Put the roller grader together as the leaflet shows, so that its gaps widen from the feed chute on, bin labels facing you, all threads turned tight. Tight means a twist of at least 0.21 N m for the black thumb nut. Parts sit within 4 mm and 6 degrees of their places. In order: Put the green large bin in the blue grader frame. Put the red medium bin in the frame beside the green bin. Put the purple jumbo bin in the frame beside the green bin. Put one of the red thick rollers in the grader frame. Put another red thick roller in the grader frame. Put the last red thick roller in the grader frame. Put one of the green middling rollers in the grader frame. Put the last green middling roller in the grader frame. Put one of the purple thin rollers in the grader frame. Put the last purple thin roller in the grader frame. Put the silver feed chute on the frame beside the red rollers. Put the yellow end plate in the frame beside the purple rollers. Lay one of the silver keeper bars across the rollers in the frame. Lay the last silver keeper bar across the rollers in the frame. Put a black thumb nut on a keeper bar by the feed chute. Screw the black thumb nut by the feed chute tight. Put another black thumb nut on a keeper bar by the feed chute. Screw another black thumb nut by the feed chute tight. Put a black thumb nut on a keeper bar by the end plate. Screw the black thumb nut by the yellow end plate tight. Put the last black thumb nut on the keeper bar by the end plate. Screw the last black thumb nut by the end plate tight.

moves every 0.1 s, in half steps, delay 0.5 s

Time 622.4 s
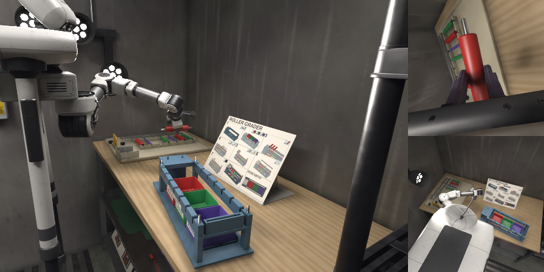C516 R467591582497568573526571435029e383533561

B480454500
B480454499
B480455499
B480456499
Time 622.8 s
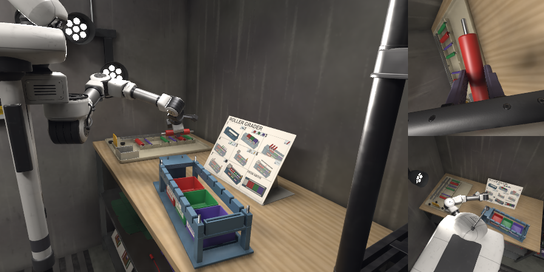C516 R470591561498568573526571435029e386533540

B481457499
B482459499
B483461499
B484464500
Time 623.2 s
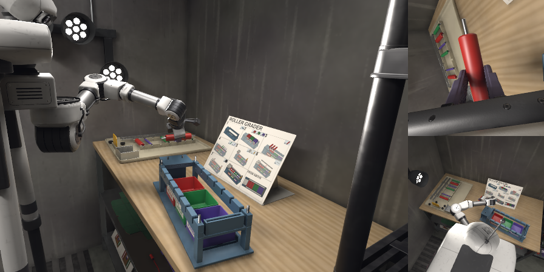C516 R473591540498568573526571435029e389533519

B485466500
B487469500
B488473499
B489476499
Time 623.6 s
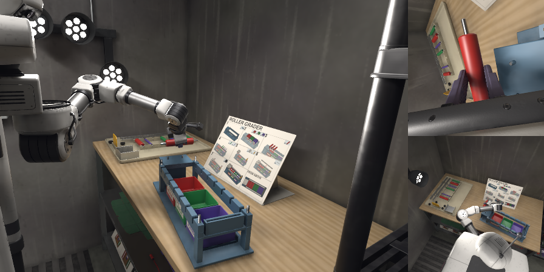C516 R476591520498568573526571435029e392533500

B491479499
B493483500
B494487500
B496491500
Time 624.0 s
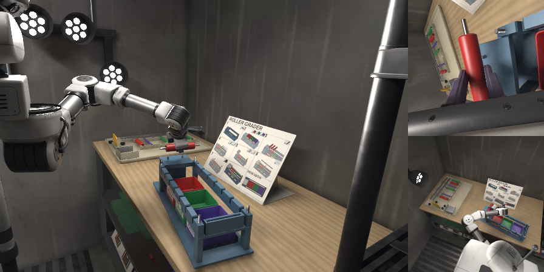C516 R478591505498568573526571435029e394533486

B498495500
hold
hold
hold
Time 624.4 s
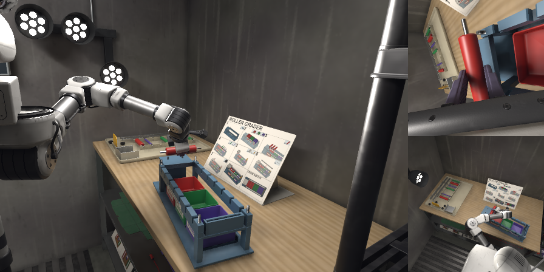C516 R479591496498568573526571435029e395533478

hold
hold
R500530504
R499554508500498500500
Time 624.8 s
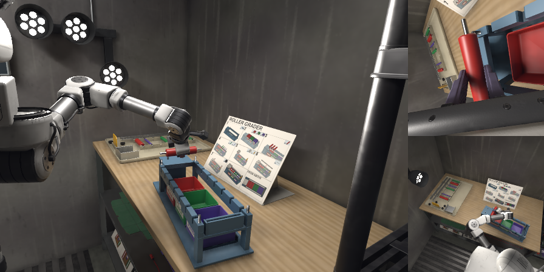C516 R479591494498568573526571435029e395533476

R499544506
hold
R500500498
hold
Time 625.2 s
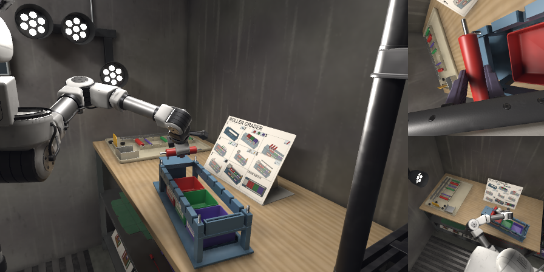C516 R479593495498568573526571435029e395533477

R500502500
R498510500
R496520498
R496524498
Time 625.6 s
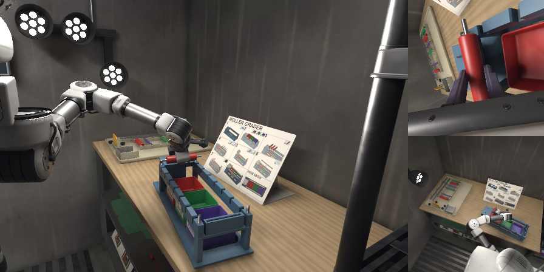C516 R479599495498568573526571435029e397536478

R498524498498498502500
R500520498
R500518498500500500500
R500518500
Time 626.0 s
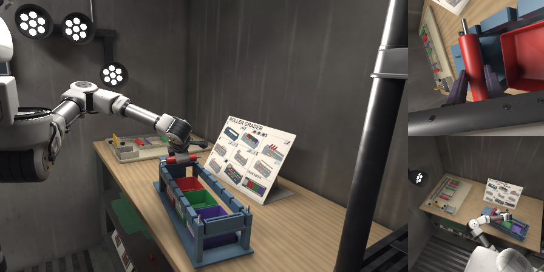C516 R479601495498568573526571435029e397537478

R500518500
R500518500
R500516500
hold
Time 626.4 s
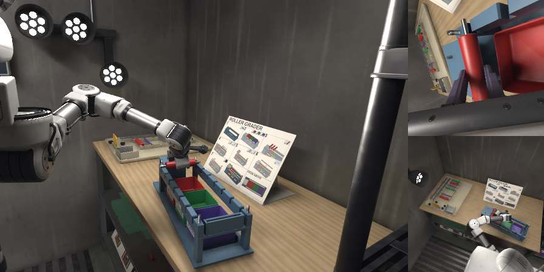C516 R478606495497569573526571434029e398540479

R500508500
hold
hold
R500508500496498500510
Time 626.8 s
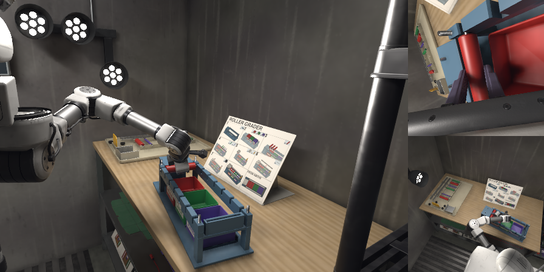C516 R478609495497568573526571435029e398541479

R500508500496500500505
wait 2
R499488490
R499466462
R498446454498502500507
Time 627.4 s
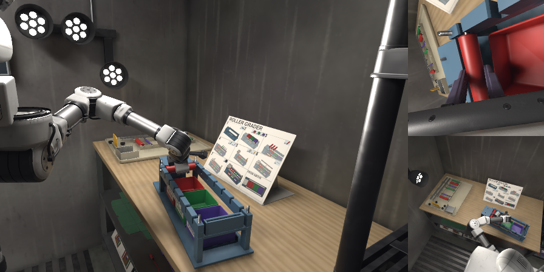C516 R479609495497568574526572435029e399541479

R493442469496506500500
R486446499492514501500
R480452526486522503500
R474454546482530502500
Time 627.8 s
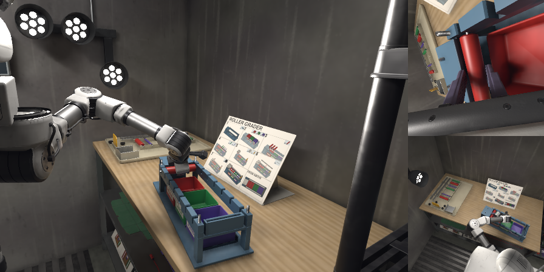C516 R479608493497568573526571434034e399540479

R469456557480532502500
R464464563482532502500
R464478567482530502500
R464492563483530507500
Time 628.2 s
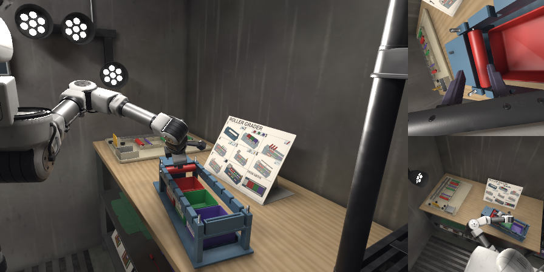C516 R477596489502572570521568430041e390534477

R469504553485530511500
R469516549487532515500
R467526555487532515500
R462534561487532515500
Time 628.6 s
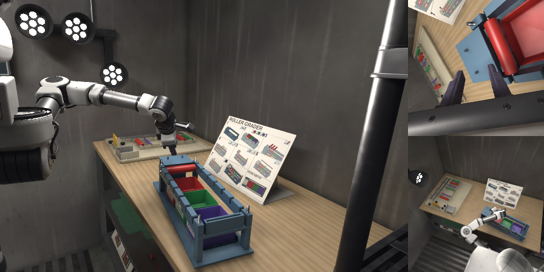C516 R470588500515581557502557418041e370534472

R460538563485532515500
R458540564484532517500
R458538564486534517500
R460538565487534515500
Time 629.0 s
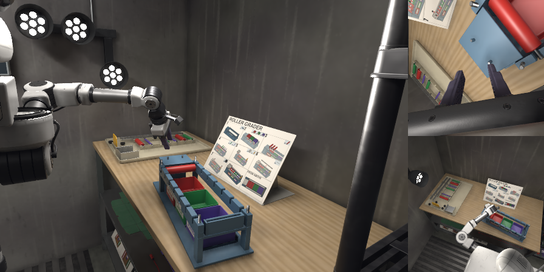C516 R464590512519588544479547414041e363539471

R460538565487532515500
R458538564487532515500
R456540564486532517500
R456538566486532517500
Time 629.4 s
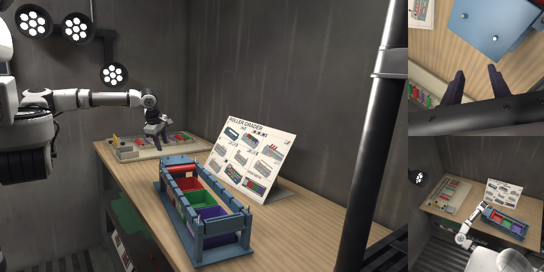C516 R455597526517594529455534417041e363544472

R458538566487534515500
R458538564487534515500
R458538564487532515500
R467530549489524513500
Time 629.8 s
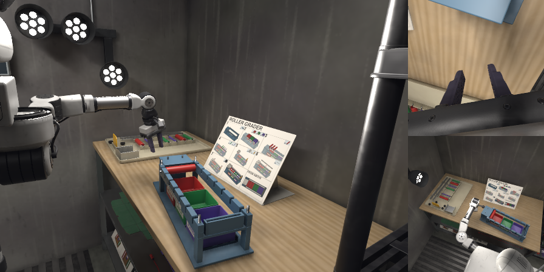C516 R447605539513598516434520428041e369550475

R484516525495512508500
hold
hold
hold
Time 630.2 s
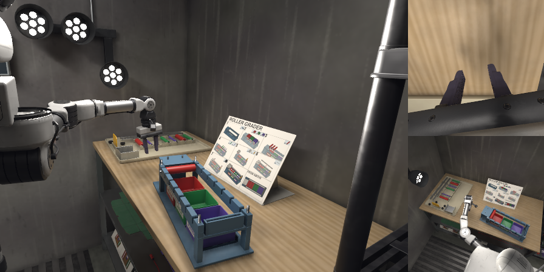C516 R438613553504600503417505444041e383555480

R500500502500500500500 B500501500
B501504500
B502509500
B503514500
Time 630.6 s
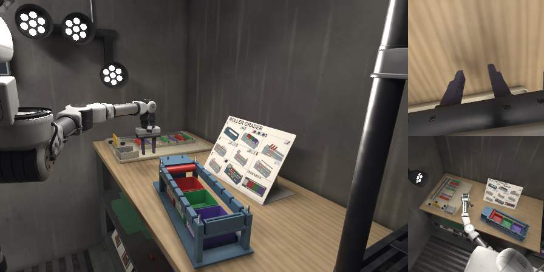C516 R434616558500600500413499451041e389556480

B504518500
R500500500 B505523500
B505527500
B506530500
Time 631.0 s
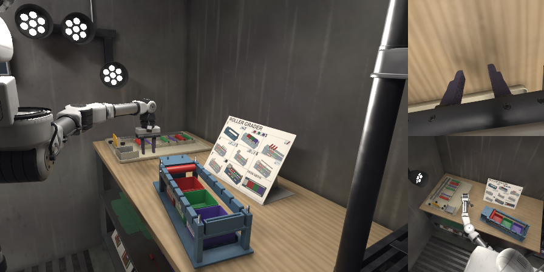C516 R434615559499600500413499451041e389556482

B507533500
B508537500
B508540500
B508541500
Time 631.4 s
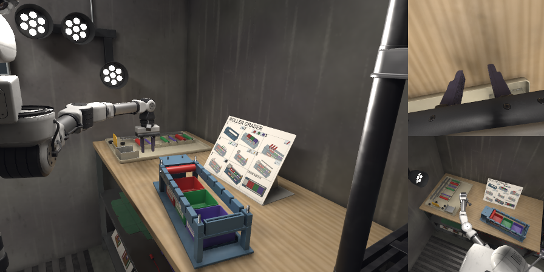C516 R431615567499600500413499451041e385556491

B508543500
B509544500
B509545500
B510545500
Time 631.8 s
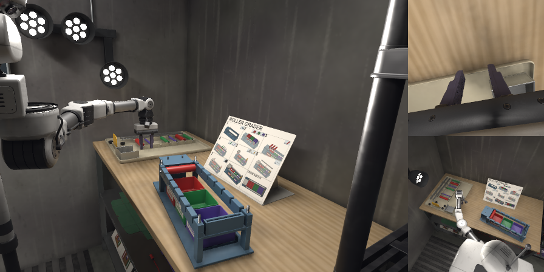C516 R427615581499600500413499451041e380556505

B509545500
B509545500
B509544500
B509542500
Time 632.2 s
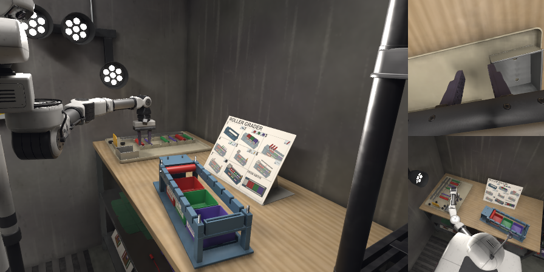C516 R420615599500600500413499451041e374556523

B508539500
B507536500
B507533500
B506530500
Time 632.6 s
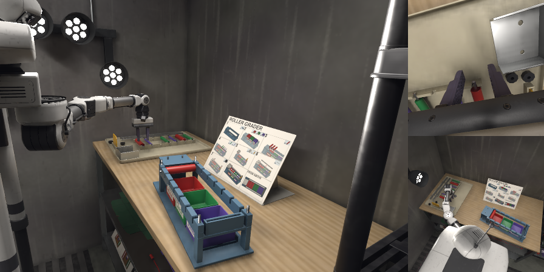C516 R414615617500600500413499451041e368556541

B505526500
B504522500
B504518500
B503514500
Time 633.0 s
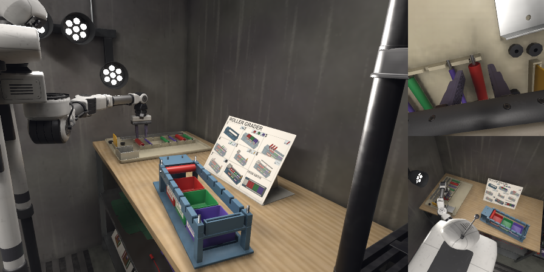C516 R409616632500600500413499451041e363556556

B502509500
hold
hold
hold
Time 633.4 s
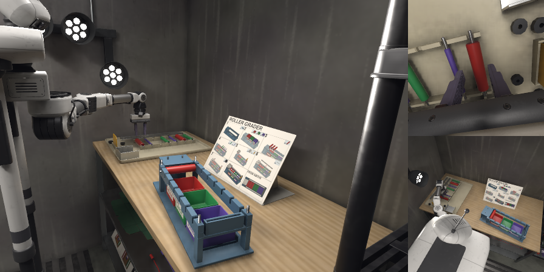C516 R405616642500600500413499451041e360556565

hold
hold
R496520498
R494540497
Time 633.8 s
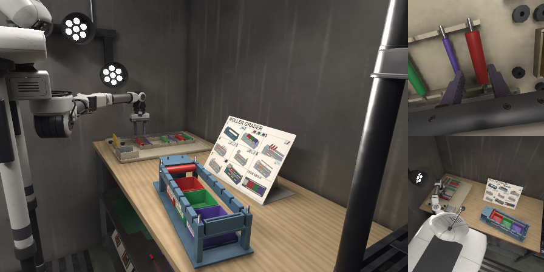C516 R404616646500600500413499451041e359556568

R494548497
R496540500
R496536498
R498532500
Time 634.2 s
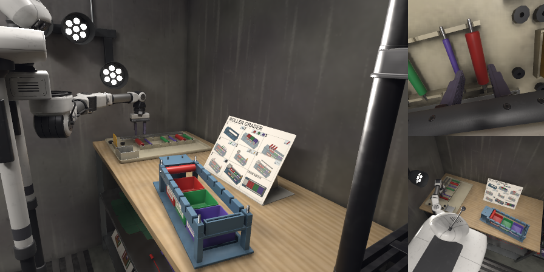C516 R404616645500600500413499451041e358556568

R500532500
R500530500
R500518500
R500506500502498500500
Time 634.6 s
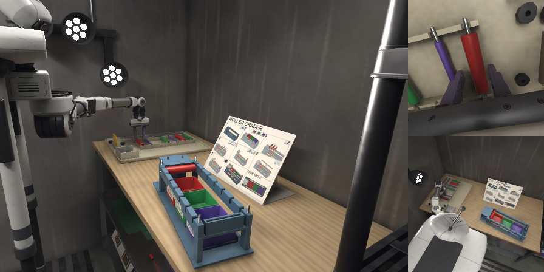C516 R403625645499600500413499451041e357561568

R500500500
R500500500500500500460
hold
R500500500
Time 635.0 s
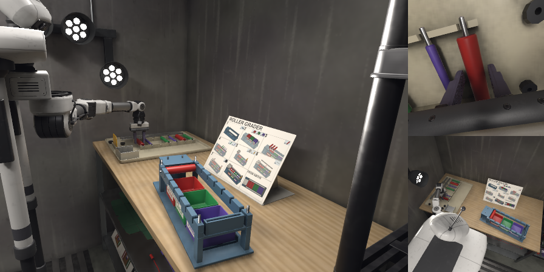C516 R403631645499600499413499451041e357564568

hold
hold
hold
hold
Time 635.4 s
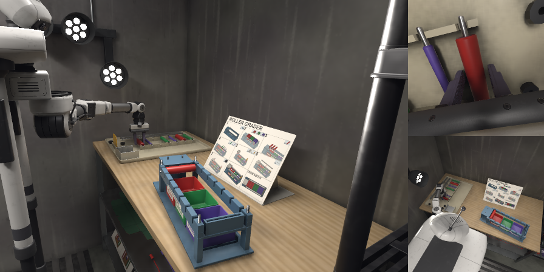C516 R403632645499600500413500451041e357564567

hold
R500462500
R502424498
R507408487
R515424471500498500500
R524444452500490500500
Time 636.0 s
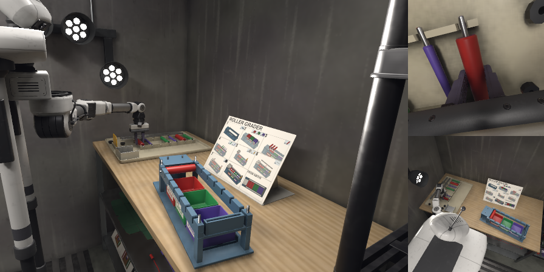C516 R403632645500600500413500451029e357564567

R534458435500480500500
R542464417500476500500
R547464406498476500500
R549462402498476500500
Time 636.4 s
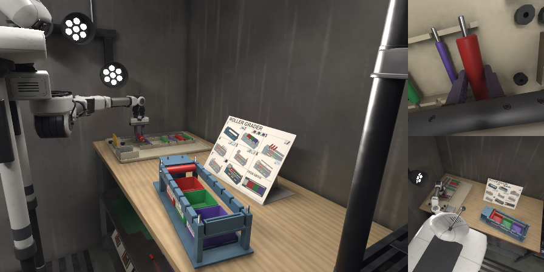C516 R404618643500600500413500451029e354555567

R551462402498476500500
R551464402500476500500
R551464402500476498500
R551464402498476498500
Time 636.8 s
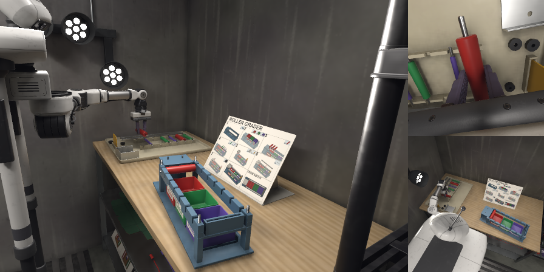C516 R411609628499600501421500439029e346549565

R551464402498476500500
R551464400498476500500
R551464400498476500500
R551464402498476500500
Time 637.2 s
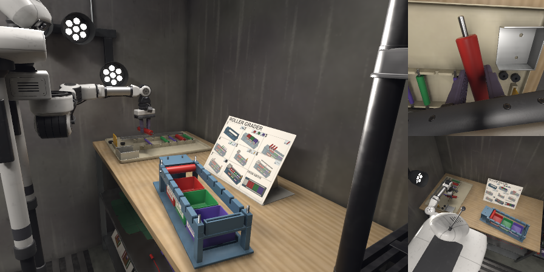C516 R421602608499600501432500426029e343543563

R551464402500476500500
R551464402500476500500
R549464402498476500500e542486504
R549464402498476498500e547500508
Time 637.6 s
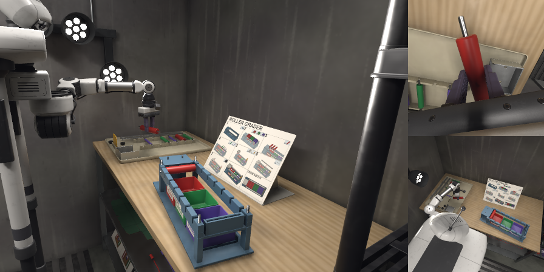C516 R432595587500600500446500416029e345536562

R549468402498476500500
R551470402500474500500e562488502
R551474400500470500500e568498504
R551482400498466500500
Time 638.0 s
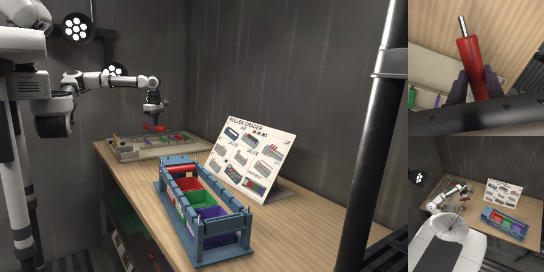C516 R442587567499600501462500408029e353530561

R551490400498466500500e577490495
R551500398500470500500e581506497
R551508398500478498500e585504492
R551516400500480500500e589512488
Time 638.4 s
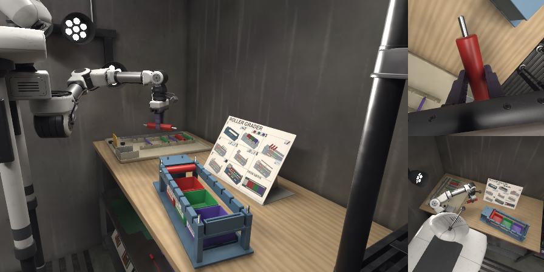C516 R452581546500600501480500402029e366529562

R549524400500480500500e596522485
R549536402498478500500e590520480
R549544406498478498500e585508472
R547550408500478498500e583506465
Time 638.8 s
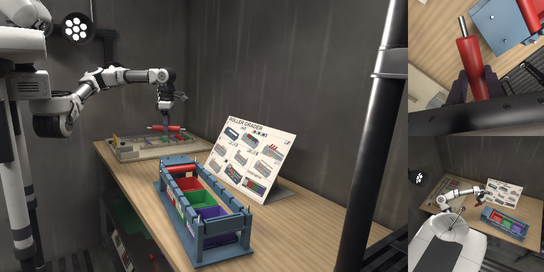C516 R463580525499600500502500400029e383528561

R546554410500478500500
R546558412498476500500
R542556419498478500500
R525534450500486498500
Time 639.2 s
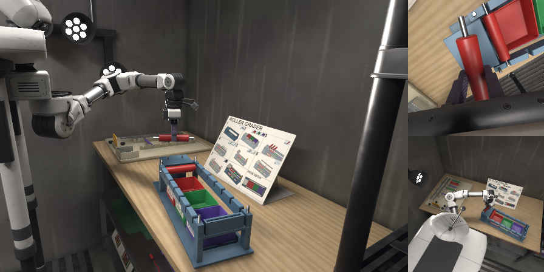C516 R473586504499600500517500402029e402531556

R510512481500494498500
hold
hold
R500498502
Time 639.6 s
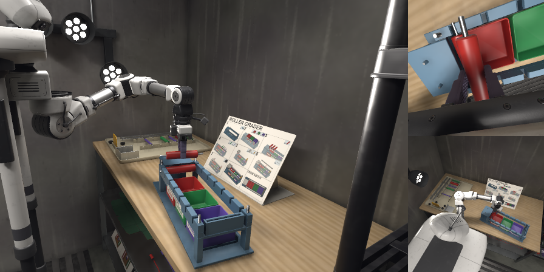C516 R483598485499600500533500406029e420534547

hold
R500504502
R500516500
R500524500
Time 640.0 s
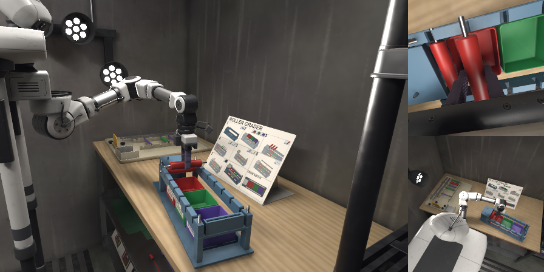C516 R485601481500600500538500407029e422534545

R500524500
R498520500500500498500
R498518500
R500518500
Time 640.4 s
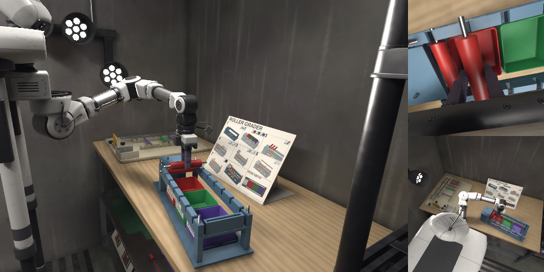C516 R485602481500600500537500407029e422535546

R500518500
R500518500
R500516500
R500512500
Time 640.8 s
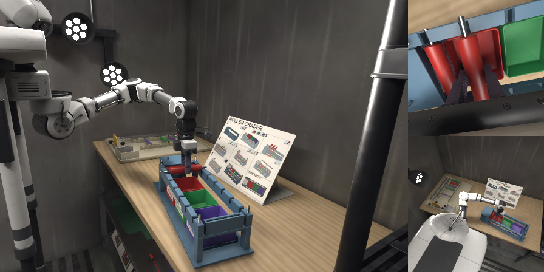C516 R484607481501600500537500407029e422536546

R500506502
hold
R500500502500500500500
hold
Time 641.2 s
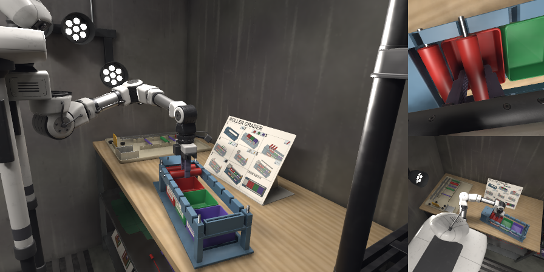C516 R485610481501600500538500407029e423538546

R500500500500500500510
hold
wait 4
R500480502
R500444502
